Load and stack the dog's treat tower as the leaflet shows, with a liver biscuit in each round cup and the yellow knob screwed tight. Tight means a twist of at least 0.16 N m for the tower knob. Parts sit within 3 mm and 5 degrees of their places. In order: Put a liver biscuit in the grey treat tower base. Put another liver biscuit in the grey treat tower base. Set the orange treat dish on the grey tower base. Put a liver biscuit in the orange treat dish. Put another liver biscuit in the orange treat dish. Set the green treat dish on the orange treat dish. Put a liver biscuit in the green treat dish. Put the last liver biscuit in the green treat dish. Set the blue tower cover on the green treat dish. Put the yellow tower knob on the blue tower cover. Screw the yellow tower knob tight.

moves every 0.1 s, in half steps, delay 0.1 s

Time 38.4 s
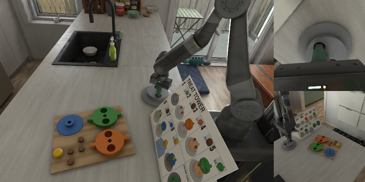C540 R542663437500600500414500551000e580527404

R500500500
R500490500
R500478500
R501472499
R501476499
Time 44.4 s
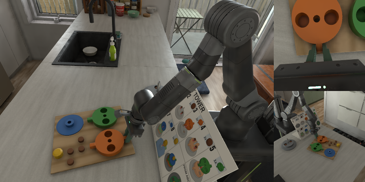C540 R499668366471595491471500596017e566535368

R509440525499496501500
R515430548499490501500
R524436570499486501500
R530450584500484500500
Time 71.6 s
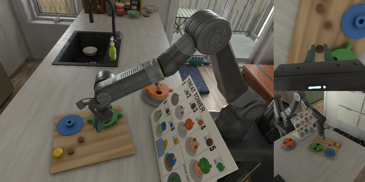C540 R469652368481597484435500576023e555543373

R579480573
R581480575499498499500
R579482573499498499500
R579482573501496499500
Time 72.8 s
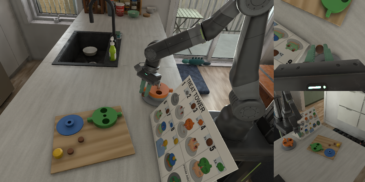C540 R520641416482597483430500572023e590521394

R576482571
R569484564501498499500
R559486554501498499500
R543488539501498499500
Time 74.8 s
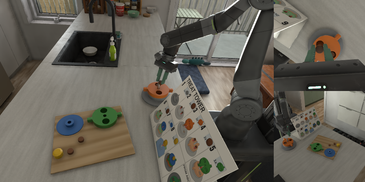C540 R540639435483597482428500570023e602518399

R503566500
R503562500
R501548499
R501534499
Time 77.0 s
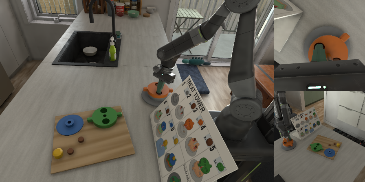C540 R541656436484597482428501570000e589523407

hold
hold
R500502497
R500502494
R498502493
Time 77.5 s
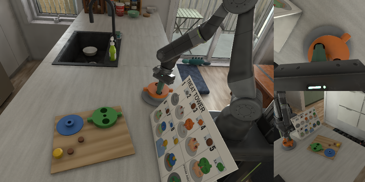C540 R541657436483597482428500570000e588524408

R497502492
hold
hold
R500492497
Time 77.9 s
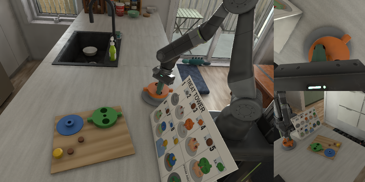C540 R540657435484597482428500570000e588524407

R500480497
R501474499
R501476499
R501484499
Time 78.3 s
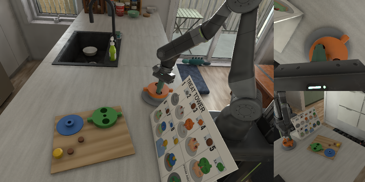C540 R540654435483597482428500570000e590523406

hold
hold
hold
R499480499
R493462493501502501500
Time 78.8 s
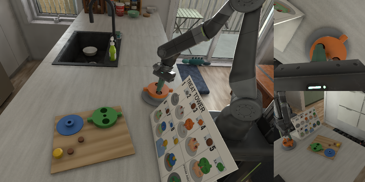C540 R540652435483597482428500570000e592522405

R464464474499510504500
R431478453496520507500
R408494442495524509500
R404502438495526509500
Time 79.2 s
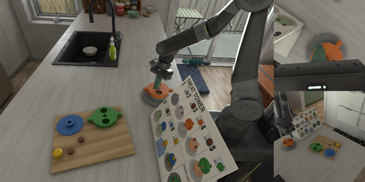C540 R532646430479596483434499575000e594521401

R403504437493528510500
R404504438493528510536
R404506438493528510500
R405506440496526510500
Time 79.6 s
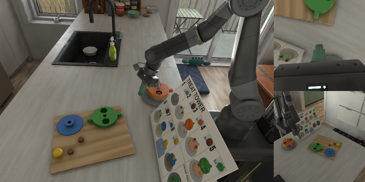C540 R511646417470594484450499587000e585523396

R414504445496524510500
R427502452495522509500
R447502466496516507500
R466500478497510506500
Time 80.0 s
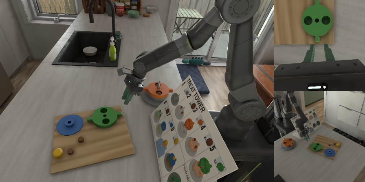C540 R493648405462592487467500594036e576527391

R486500489
hold
hold
hold
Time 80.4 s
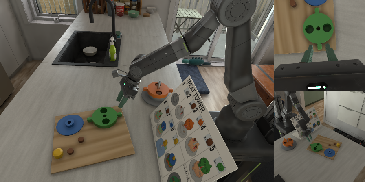C540 R488648402460591488471500596036e574528389

hold
hold
R501498501
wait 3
R503512497
R503528497
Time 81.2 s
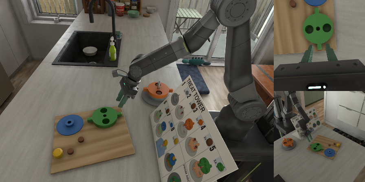C540 R488648402460591487471500596036e574528389

R503550497
R503564497
R501564499500502500500
R503554500
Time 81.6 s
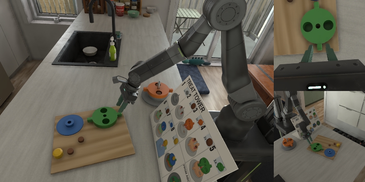C540 R488658402460591487471500596036e567532390

R504540499
R503526500
R503512500
hold
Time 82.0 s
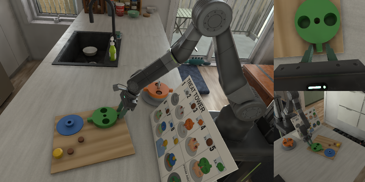C540 R488668401460591488472500596036e561537390

hold
R500498500500500500464
hold
hold
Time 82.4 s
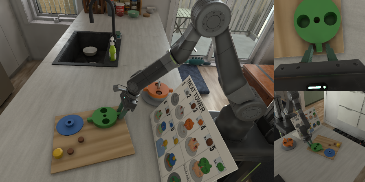C540 R488668402460591488472500596036e561537390

hold
hold
hold
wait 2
R503480500
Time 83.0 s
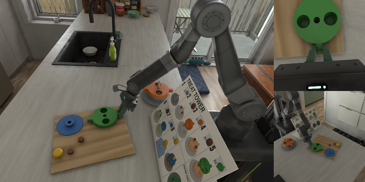C540 R488668402460591488472500596017e561537390

R506460503
R524440515501502501500
R544430532500506503500
R563436547499508501500
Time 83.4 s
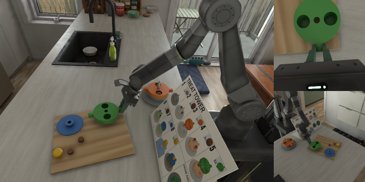C540 R491659404460591489473500596017e566533390

R573450557500508500500
R578458561500508500500
R579458562500510500500
R580460561500510500500
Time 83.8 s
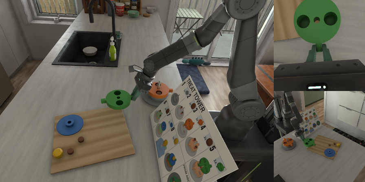C540 R507648416459591491479500598017e583524394

R583462558500510500500
R587466556500510500500
R589470555500512500500
R590474553500512500500
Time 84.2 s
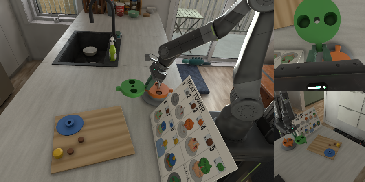C540 R525641429458591494486501599017e599519396

R593478551503510500500
R596482548503510500500
R594486543500510500500
R587490537500510500500
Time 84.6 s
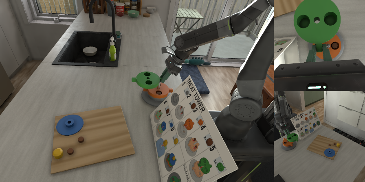C540 R545636439457590498494500600017e613516394

R574496530500508500500
R554498522501506499500
R536500512
R517500505
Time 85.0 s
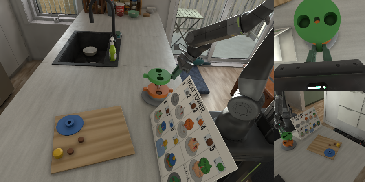C540 R559635445458591500500500600017e620515392

hold
hold
hold
hold
hold
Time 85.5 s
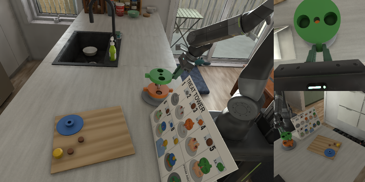C540 R560635446458591500500500600017e620515392

hold
R499498499
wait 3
R500516497
R500532497
R499538499
R500534500
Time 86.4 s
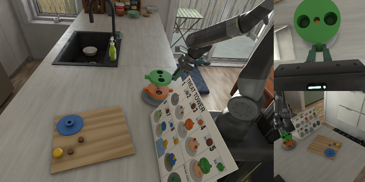C540 R560639446458591500500500600017e618515394

R501524499
R501516499
hold
R501502499
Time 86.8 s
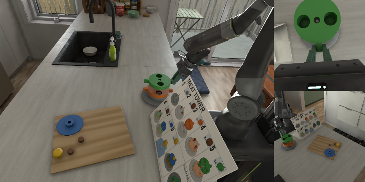C540 R560645446458591500500500600017e613516399

hold
hold
R500510497499502501500
R500524497
R500534497
